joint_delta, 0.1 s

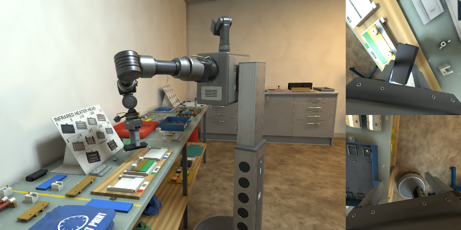R joints 113 65 -128 118 -70 0 9, 411 -443 148, 0 0 -100, -75 -66 0, 110. L joints 109 73 -132 124 -77 -4 25, 306 489 107, -17 7 -98, 90 -38 -19, 48. Torso joints 832. Base. Camera -498 1322 461, 56 -81 -18, -83 -56 -2

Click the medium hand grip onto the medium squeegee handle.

R500500500499500500500500 L518579510440467527562491 B500500500
